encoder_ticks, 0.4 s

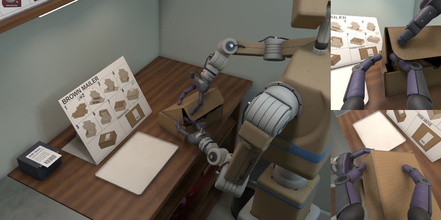R joints 62 14 -61 69 -59 -9 150, 489 9 141, 19 67 -72, 92 -38 -12, 86, tips 0 -55 145, 0 48 146. L joints 13 6 -71 67 55 9 118, 468 55 101, 96 -28 9, -28 -96 0, 17, tips 0 17 146, 0 -17 146. Torso joints 608. Base. Camera -279 1061 1058, 52 -62 -58, -77 -64 0
2750,2209,1352,2837,1375,1942,3760,86,0,-55,145,0,48,146,2190,2120,1242,2815,2670,2149,3387,17,0,17,146,0,-17,146,608,0,0,2048

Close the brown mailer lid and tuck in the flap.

2760,2189,1333,2780,1385,1940,3733,73,0,-49,146,0,47,147,2124,2328,1184,3114,2650,2055,3324,17,0,17,146,0,-17,146,608,0,0,2048
